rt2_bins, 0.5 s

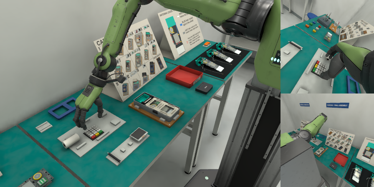R 475 -468 892, 0 0 -100, 100 7 0, 63, tips 15 8 124, 24 86 125, 6 86 125, -10 40 66. Base. Camera 791 93 1443, -59 -57 -57, -70 71 0

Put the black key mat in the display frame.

0 128 128 107 128 128 128 88 128 128 128 128 128 128 128 128 128 128 128 128 128 128 128
